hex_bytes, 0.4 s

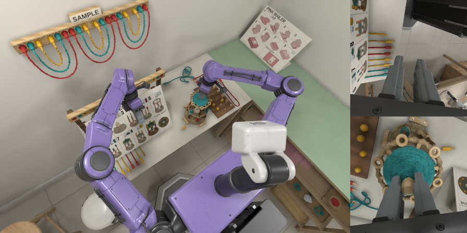R 230 859 567, 0 100 0, -43 0 -90, 19. L -88 783 367, 28 87 -41, 50 -50 -71, 19. Base. Camera 1096, 8 89 44, 100 -9 0

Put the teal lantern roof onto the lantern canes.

7FE8087FE811813805CDA800800800800800800CD6800800800
